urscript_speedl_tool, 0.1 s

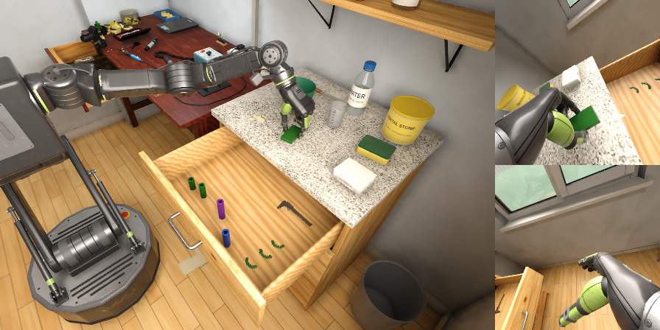R -410 395 77, 62 64 46, 39 26 -89, 96, tips 15 -12 123, 21 106 124, 4 106 125, -13 107 122, -28 104 102. L 137 512 619, -3 100 -5, -79 1 62, 21, tips 15 -20 125, 15 -68 125, 6 -45 63, -10 -43 56, -22 -42 51. Camera 766, 0 73 69, 100 0 0

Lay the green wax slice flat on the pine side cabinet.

speedl(in_tool([0.000, 0.000, 0.000, 0.00, 0.00, 0.00]), a=5) # right
rq_move(0) # right
set_thumb([0.000, 0.000, 0.000]) # right
set_index([0.000, 0.000, 0.000]) # right
set_middle([0.000, 0.000, 0.000]) # right
set_ring([0.000, 0.000, 0.000]) # right
set_little([0.000, 0.000, 0.000]) # right
speedl(in_tool([-0.091, 0.032, 0.111, -0.02, 0.00, -0.05]), a=5) # left
rq_move(238) # left
set_thumb([0.000, 0.000, 0.000]) # left
set_index([0.000, 0.000, 0.000]) # left
set_middle([0.000, 0.000, 0.000]) # left
set_ring([0.000, 0.000, 0.000]) # left
set_little([0.000, 0.000, 0.000]) # left
